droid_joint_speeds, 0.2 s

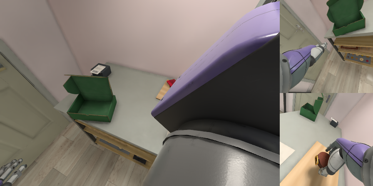R joints 39 112 -98 83 33 42 50, 146 -625 928, 0 0 -100, 98 18 0, 59, tips 17 9 124, 21 94 127, 4 72 127, -13 77 121. L joints 71 69 -82 129 37 -52 49, 397 179 931, 0 0 -100, -91 42 0, 30, tips 55 -104 74, 26 -143 97, 4 -153 102, -18 -145 97. Torso joints 499. Base. Head -53 47. Camera 95 -63 1392, 41 -54 -73, -80 -60 0

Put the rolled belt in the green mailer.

[-0.01, 0.16, 0.50, 0.69, 0.29, -1.05, 0.36, 0.55, 0.000, 0.000, 0.000, 0.000, -0.005, 0.000, 0.000, 0.000, 0.000, 0.000, 0.000, 0.000, 0.00, 0.00, 0.00, 0.00, 0.00, 0.00, 0.00, 0.69, 0.000, 0.000, 0.000, 0.000, 0.000, 0.000, 0.000, 0.000, 0.000, 0.000, 0.000, 0.000, 0.000, 0.000, 0.000, 0.00, 0.00, 0.00]
